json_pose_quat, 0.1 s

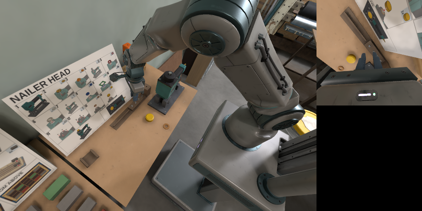R 540 102 98, -1 0 -100, 88 -47 -1, 21. Base. Camera 253 453 650, 24 -56 -79, -81 -57 16
{"arm": {"position": [0.540, 0.102, 0.098], "rotation": [0.002, -0.856, -0.516, 0.004], "gripper": 0.021}, "base": [0.000, 0.000, 0.000]}

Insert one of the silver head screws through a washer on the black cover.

{"arm": {"position": [0.546, 0.108, 0.064], "rotation": [0.002, -0.852, -0.524, -0.001]}}
